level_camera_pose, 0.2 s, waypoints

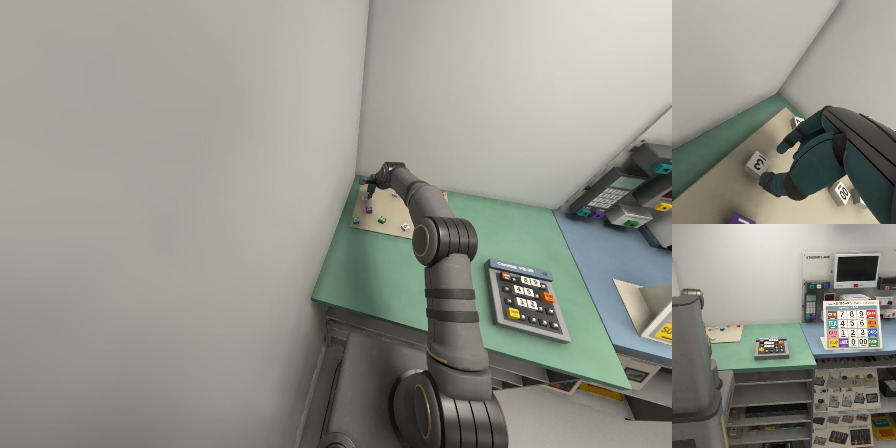R 128 589 646, -20 98 2, 9 -1 100, 16, tips 13 19 104, 13 59 105, 6 37 62. Base. Camera 638, 0 77 64, 100 0 0
R532647411480598502509499600016t500500500i500500500m500500500 B500500500

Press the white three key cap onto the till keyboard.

R532648411480598503509499600017t500498501i500501500 B500501500
